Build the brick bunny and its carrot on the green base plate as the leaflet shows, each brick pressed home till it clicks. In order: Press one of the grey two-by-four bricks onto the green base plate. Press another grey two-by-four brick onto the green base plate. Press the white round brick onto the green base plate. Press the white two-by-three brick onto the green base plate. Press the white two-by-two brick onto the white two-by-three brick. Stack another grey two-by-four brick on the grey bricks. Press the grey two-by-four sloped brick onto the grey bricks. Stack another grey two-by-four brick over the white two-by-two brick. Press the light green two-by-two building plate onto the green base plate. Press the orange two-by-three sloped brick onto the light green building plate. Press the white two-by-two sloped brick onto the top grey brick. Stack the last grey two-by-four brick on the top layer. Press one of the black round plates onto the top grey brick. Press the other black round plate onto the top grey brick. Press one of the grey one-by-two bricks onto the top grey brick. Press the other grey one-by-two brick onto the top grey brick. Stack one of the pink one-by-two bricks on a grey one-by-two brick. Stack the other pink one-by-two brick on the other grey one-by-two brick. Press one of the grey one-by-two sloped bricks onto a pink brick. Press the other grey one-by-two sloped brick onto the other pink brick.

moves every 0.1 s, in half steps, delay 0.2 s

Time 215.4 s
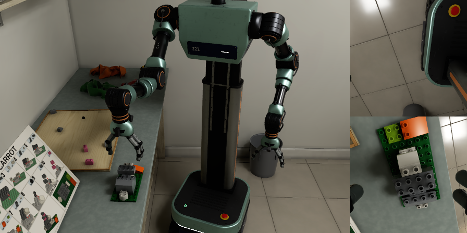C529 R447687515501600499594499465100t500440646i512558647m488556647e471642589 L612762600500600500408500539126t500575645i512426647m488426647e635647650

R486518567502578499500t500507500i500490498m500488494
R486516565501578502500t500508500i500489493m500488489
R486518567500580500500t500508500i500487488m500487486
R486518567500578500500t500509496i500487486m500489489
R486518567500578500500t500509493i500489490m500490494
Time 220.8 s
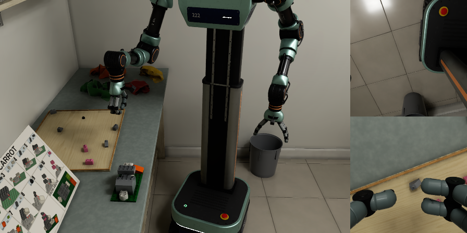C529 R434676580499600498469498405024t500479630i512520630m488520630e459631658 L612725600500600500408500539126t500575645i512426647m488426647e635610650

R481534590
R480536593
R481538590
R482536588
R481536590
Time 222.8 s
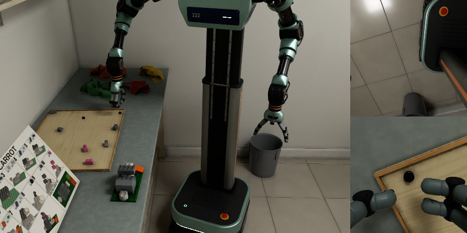C529 R420708654500600499468499405024t500479630i512520630m488520630e437589703 L612725600500600500408500539126t500575645i512426647m488426647e635610650

R503500496
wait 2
R498512501498498501500
R496528502
R501536502
R502538499501500502500
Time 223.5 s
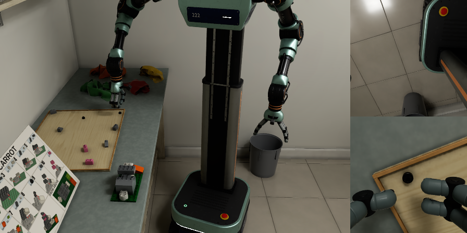C529 R420710654500600498469498405024t500479630i512520630m488520630e440593704 L612725600500600500408500539126t500575645i512426647m488426647e635610650

R502532499
R502524499
R502514499
hold
hold
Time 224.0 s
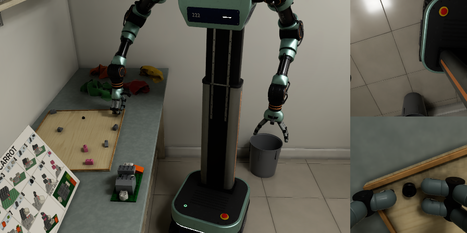C529 R420719654499600498469498405024t500479630i512520630m488520630e447603702 L612725600500600500408500539126t500575645i512426647m488426647e635610650

Rt500504500i500496500m500496500
Rt500505500i500495500m500495500
hold
Rt500503500i500495500m500495500
Rt500503500i500495500m500495500
Rt500503500i500495500m500495500
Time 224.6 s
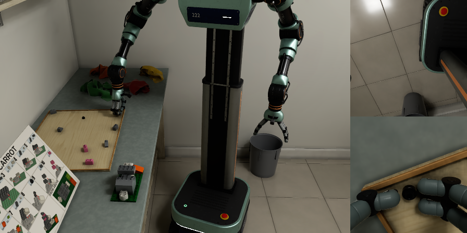C529 R420719654499600498469498405015t500484630i512516630m488516630e448603702 L612725600500600500408500539126t500575645i512426647m488426647e635610650

Rt500503500i500495500m500495500
Rt500504500i500495500m500495500
Rt500504500i500495500m500495500
Rt500499500i500495500m500495500
Rt500501499i500499499m500499499
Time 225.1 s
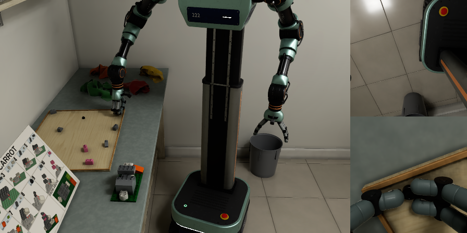C529 R420719654499600498469498405006t500487630i512510631m488510631e447602702 L612725600500600500408500539126t500575645i512426647m488426647e635610650

R500502500t500503497i500498498m500498498
Rt500505497i500498498m500498498
hold
hold
R500472496500498500500
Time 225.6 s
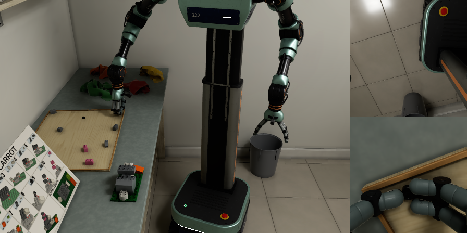C529 R420719654499600498469498405006t500486630i512509631m488509631e447603702 L612725600500600500408500539126t500575645i512426647m488426647e635610650

R500448484500490500500
R509452445500466500500
R518468404502440499500
R520476379502428499500
R520478375503424501500
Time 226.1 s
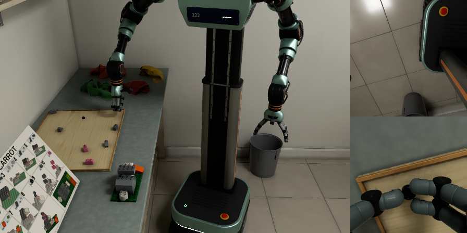C529 R422710643499600498494498400006t500487630i512509631m488509631e443601701 L612725600500600500408500539126t500575645i512426647m488426647e635610650

R520480375501424502500
R520480379500426500500
R520480379502426499500
R520480379502424499500
R520480382500426500500
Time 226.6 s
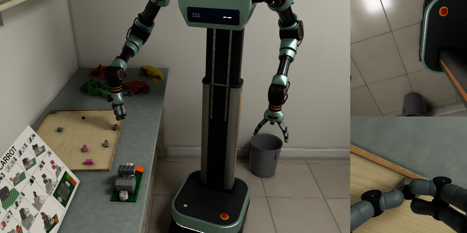C529 R426704608500600499561499421005t500487630i512509631m488509631e454623679 L612725600500600500408500539126t500575645i512426647m488426647e635610650

R520480379500424500500
R521480381500426500500
R520480382500426500500
R520480379500424500500
R520480382499424498500
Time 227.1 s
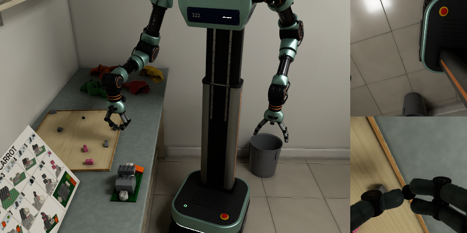C529 R431700578501600500596499473005t500487630i512509631m488509631e462632653 L612725600500600500408500539126t500575645i512426647m488426647e635610650

R518480383499426498500
R516482393498432501500
R515484414498446501500
R511488449500464500500
R504492475497482499500
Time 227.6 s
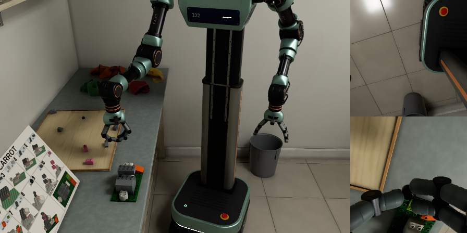C529 R435695545502600502590498543005t500487630i512509631m488509631e467625616 L612725600500600500408500539126t500575645i512426647m488426647e635610650

R502496495497496499500
hold
hold
hold
hold
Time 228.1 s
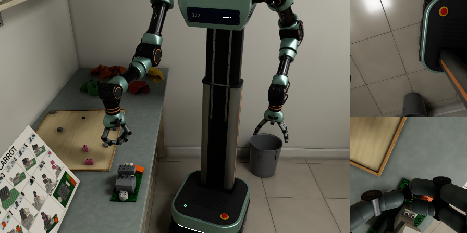C529 R436694541502600501586498551005t500487630i512509631m488509631e467624612 L612725600500600500408500539126t500575645i512426647m488426647e635610650

R500500504
hold
R498498505
hold
hold
